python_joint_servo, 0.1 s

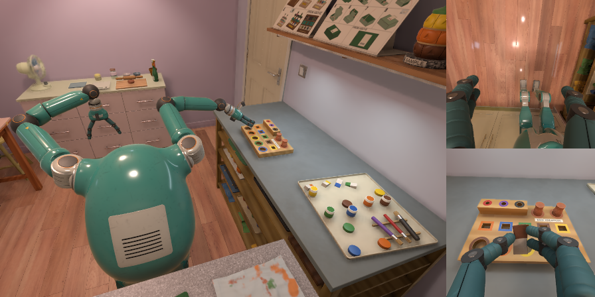R joints 136 13 111 109 69 25 -86, 405 -659 135, -8 -82 -56, -100 3 9, 17, tips 0 -17 145, 12 16 146, -12 17 146. L joints 126 68 -71 102 -71 101 -25, 494 164 149, 0 0 -100, 0 -100 0, 126, tips 0 75 145, 12 -74 147, -12 -74 147. Torso joints 360. Base. Camera -727 -103 796, 78 -26 -56, -31 -95 1
right.servo_j([2.374, 0.231, 1.942, 1.907, 1.201, 0.443, -1.500])
right.gripper.move(0.017)
right.move_thumb(0.000, -0.017, 0.145)
right.move_index(0.012, 0.016, 0.146)
right.move_middle(-0.012, 0.017, 0.146)
left.servo_j([2.207, 1.191, -1.237, 1.776, -1.242, 1.755, -0.445])
left.gripper.move(0.126)
left.move_thumb(0.000, 0.075, 0.145)
left.move_index(0.012, -0.074, 0.147)
left.move_middle(-0.012, -0.074, 0.147)
torso.move(0.360)
base.move(0.000, 0.000, 0.000)

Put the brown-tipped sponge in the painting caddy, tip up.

right.servo_j([2.433, 0.310, 2.104, 1.977, 1.374, 0.087, -1.732])
right.gripper.move(0.016)
left.servo_j([2.208, 1.191, -1.237, 1.777, -1.242, 1.755, -0.444])
